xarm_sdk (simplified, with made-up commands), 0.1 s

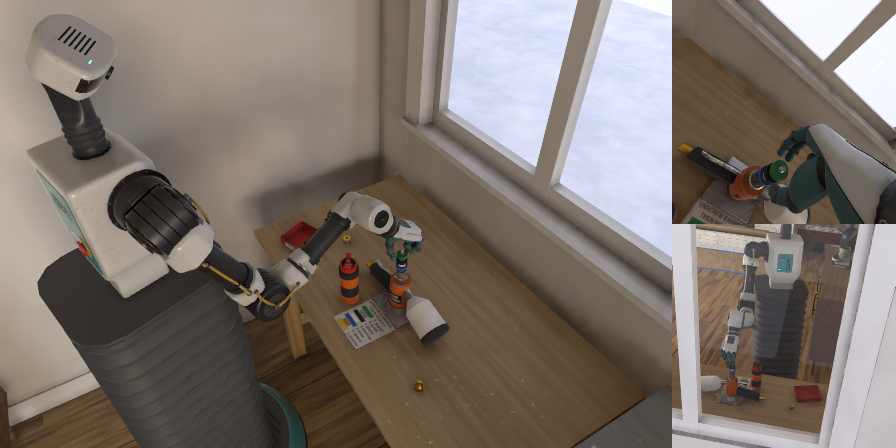R 551 -291 227, 0 0 -100, 97 -24 0, 40, tips 14 19 124, 24 74 125, 6 74 125, -10 40 66, -21 40 59. Base. Camera -225 -914 1213, 49 56 -66, 72 -69 -5
arm.set_servo_cartesian([550.9, -291.2, 227.1, 179.8, 0.0, 75.9])
arm.set_gripper_position(352)
arm.move_thumb(14.5, 19.4, 124.1)
arm.move_index(23.8, 74.3, 125.2)
arm.move_middle(6.0, 74.0, 125.0)
arm.move_ring(-9.9, 39.9, 65.8)
arm.move_little(-21.3, 39.5, 59.2)
base.move(0.0, 0.0, 0.0)

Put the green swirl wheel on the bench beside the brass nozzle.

arm.set_servo_cartesian([551.1, -291.2, 227.1, 179.9, 0.0, 75.8])
arm.set_gripper_position(213)
arm.move_thumb(15.5, 30.4, 124.2)
arm.move_index(23.8, 62.3, 125.2)
arm.move_middle(6.0, 63.0, 125.0)
arm.move_ring(-10.0, 39.9, 65.9)
arm.move_little(-21.0, 39.6, 59.3)
base.move(0.2, 0.0, 0.0)
